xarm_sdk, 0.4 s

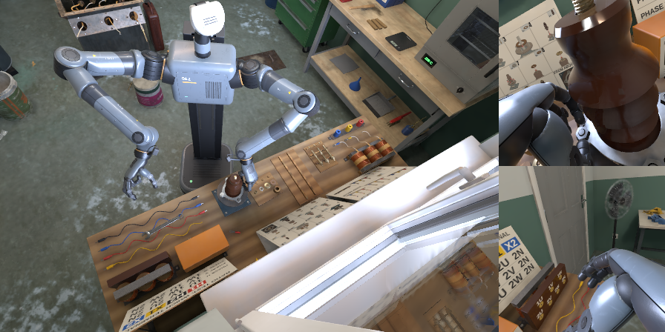R 578 -214 324, 55 34 -77, 52 -86 0, 72, tips 17 2 124, 28 91 125, 6 91 124, -13 40 66. L 454 212 115, 10 -16 -98, -82 -57 1, 11, tips 17 -27 107, 26 -65 109, 6 -43 75, -13 -40 67. Base. Camera 987 66 1344, -46 13 -88, 4 99 12
right.set_servo_cartesian([578.0, -213.8, 324.3, -179.8, -40.1, 31.1])
right.set_gripper_position(636)
right.move_thumb(16.5, 2.4, 123.7)
right.move_index(27.6, 90.6, 124.6)
right.move_middle(5.6, 90.7, 124.3)
right.move_ring(-13.1, 40.3, 66.4)
left.set_servo_cartesian([453.8, 211.5, 115.4, 179.4, -10.9, -55.0])
left.set_gripper_position(93)
left.move_thumb(17.1, -27.3, 107.5)
left.move_index(25.6, -65.3, 109.1)
left.move_middle(5.6, -43.4, 74.6)
left.move_ring(-13.1, -40.1, 66.5)
base.move(0.0, 0.0, 0.0)

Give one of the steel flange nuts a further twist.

right.set_servo_cartesian([577.9, -213.8, 324.3, -179.8, -40.1, 31.1])
right.move_thumb(16.6, 2.7, 123.7)
right.move_index(27.2, 90.5, 124.5)
right.move_middle(5.6, 90.9, 124.4)
right.move_ring(-13.3, 40.2, 66.5)
left.set_servo_cartesian([453.9, 211.6, 115.5, 179.3, -10.9, -55.1])
left.set_gripper_position(19)
left.move_thumb(17.1, -32.3, 107.5)
left.move_index(24.4, -57.8, 109.2)
left.move_ring(-13.3, -39.9, 66.0)
